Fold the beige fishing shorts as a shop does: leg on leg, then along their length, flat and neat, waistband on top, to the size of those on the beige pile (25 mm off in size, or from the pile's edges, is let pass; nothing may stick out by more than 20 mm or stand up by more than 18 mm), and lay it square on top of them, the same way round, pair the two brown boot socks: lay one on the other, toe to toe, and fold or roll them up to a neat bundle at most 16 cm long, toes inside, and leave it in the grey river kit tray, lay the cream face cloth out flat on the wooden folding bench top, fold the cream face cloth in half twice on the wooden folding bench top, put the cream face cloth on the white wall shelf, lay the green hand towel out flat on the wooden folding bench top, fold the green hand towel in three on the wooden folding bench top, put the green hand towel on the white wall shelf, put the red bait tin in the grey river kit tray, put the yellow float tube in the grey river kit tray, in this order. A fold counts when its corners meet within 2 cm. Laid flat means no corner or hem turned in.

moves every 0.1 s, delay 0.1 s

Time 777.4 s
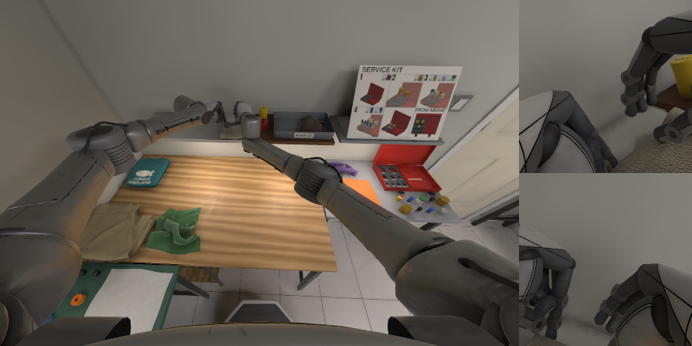C548 R472612444467575558503440580025t515530635i525571636m506571635r489572631e540590322 L456619447532591526477534409000t522452587i519450634m507452580r489457572e409566327 E500548

R502501497 L501502497
R502501497 L502502497
R501501497 L502501497
Li500498501
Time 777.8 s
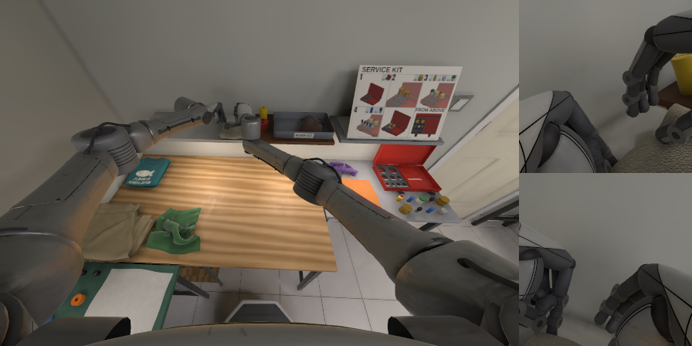C548 R472614444467575558503440580024t515531635i525571636m506571635r489572631e539590322 L455621448532591526476534409000t522452587i519450634m507452580r489457572e411567327 E500548

R502500498
R502501498 Li499497501
Rt500499500
Rt500498500
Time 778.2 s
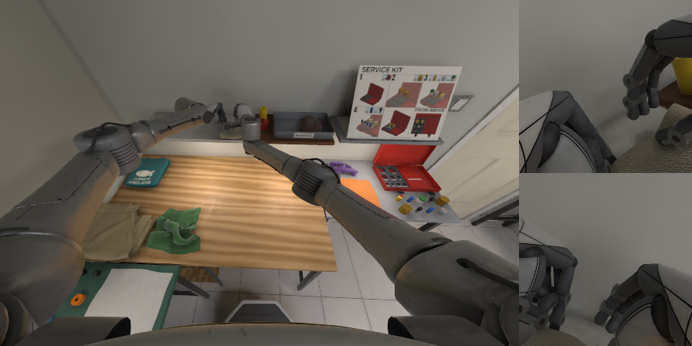C548 R472615444467575558503440580024t515531634i525571636m506571635r489572631e538590322 L455621448532591526476534409000t522452587i519448634m507452580r489457572e411567328 E500548

hold
hold
Rt500497500 L502499496
L502499495
R503498497 L502499494
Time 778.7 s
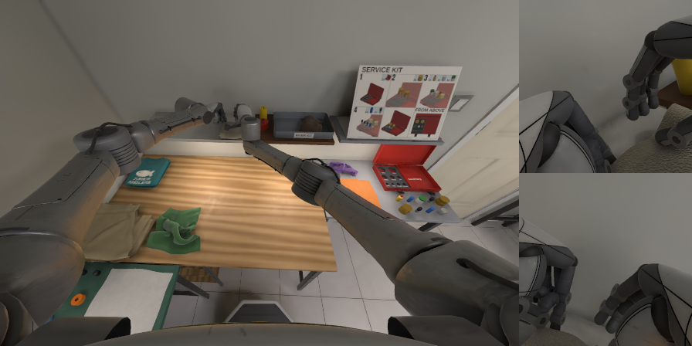C548 R472615444467575558503440580024t515531634i525571636m506571635r489572631e538590322 L455621448532591526476534409000t522452587i518448635m507452580r489457572e411567328 E500548

R504498497
R505498498t499497501 L502499495
R505498498 Li500501500
R505498498
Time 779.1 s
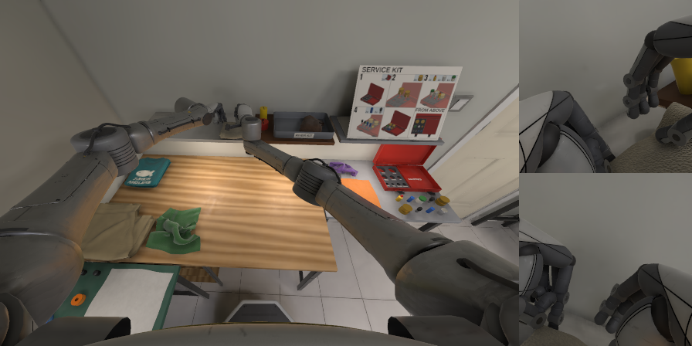C548 R473615444467575558503440580024t515531634i525571636m506571635r489572631e539590322 L456621447532591526476534409000t522452587i518446635m507452580r489457572e410567327 E500548

R505498498t499497500 Li500502499
R505498498
R505499498
R505498498 Li500503499
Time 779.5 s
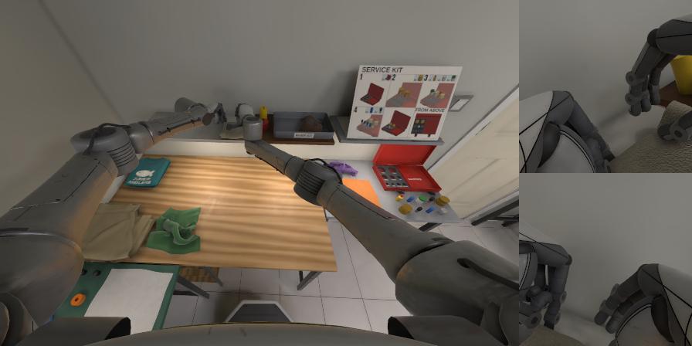C548 R474615444467575558503440580025t515530634i525571636m506571635r489572631e540590322 L456621447532591526476534409000t522452587i519448634m507452580r489457572e410567327 E500548

R505498498 Li500501500
Rt499497501 Li500501500
R505498498
R505498498
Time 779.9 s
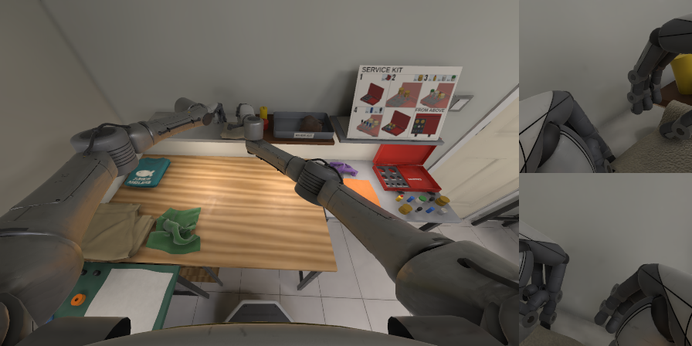C548 R475615445467575558503440580025t515530634i525571636m506571635r489572631e540590322 L456621447532591526477534409000t522452587i519449634m507452580r489457572e410567327 E500548

R505499498
hold
hold
hold
R503493497
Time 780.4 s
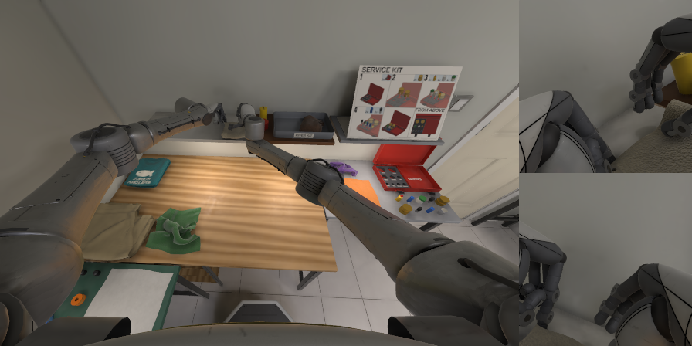C548 R476615445467575558504440580025t515530634i525571636m506571635r489572631e541591322 L456621447532591526477534409000t522452587i519449634m507452580r489457572e410567327 E500548

R503488497 Li500499500
R503486497
R502486497e503493504
R501486496t500501500e503492505
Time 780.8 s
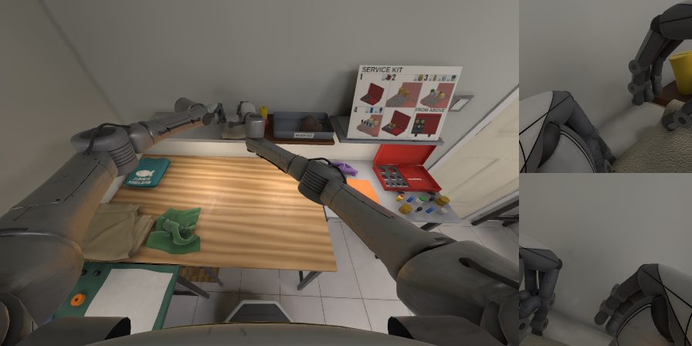C548 R476612445467575558504440580027t515528635i525571636m506571635r489572631e543590323 L455621447532591526477534409000t522453587i519450634m507452580r489457572e410567327 E500548

R501485497t500502500
R501486497
R502487496t500502500 Li499497501
R503488494498500501500 L502496496
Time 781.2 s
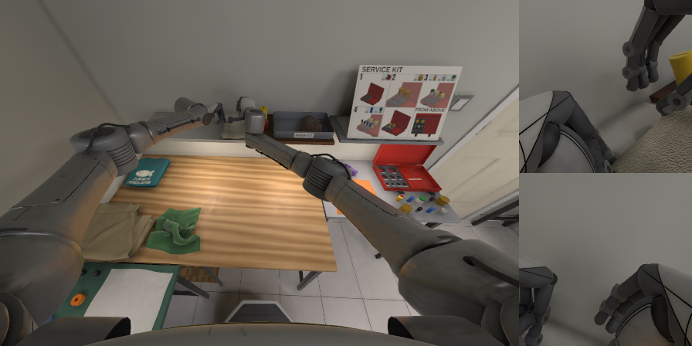C548 R476607444467575558503440580026t515529635i525571636m506571635r489572631e546588324 L455621447532591526476534409000t522453587i519450634m507452580r489457572e410567327 E500548

R504490491495499501500 L502494496i499496501
R504491489494499500500 L501491497
R504492489493499500500 L501489497i500498501
R503492489493499500500 L501487498
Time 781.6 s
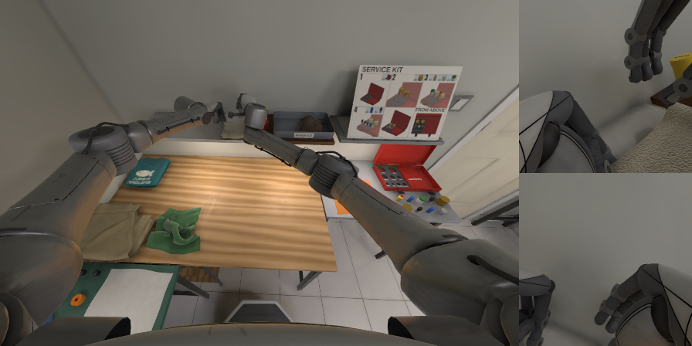C548 R477602441466578552503445584025t515530635i525571636m506571635r489572631e552586326 L455619447532591526477534409000t522453587i519450634m507452580r489457572e409565327 E500548

R504491489493499500500 L501487498i500499500
R503491489493499501500 L501488498
R504491489494499501500 L501489497
R503491489494499500500 L501490494
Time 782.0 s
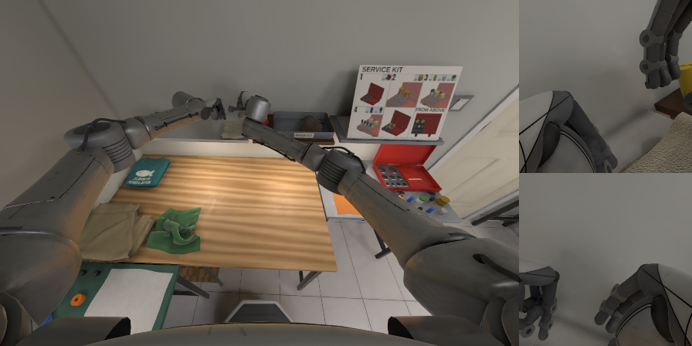C548 R478600437465582545502453588025t515530635i525571636m506571635r489572631e556584327 L455615448532591526477534409000t522452587i519449634m507452580r489457572e409564327 E500548

R503492489493499500500 L500491491
R503492489493499500500 L498493490e495494500
R503492489493499500500 L498493490e495496499
R504491490494500500500 L499493489e494499498
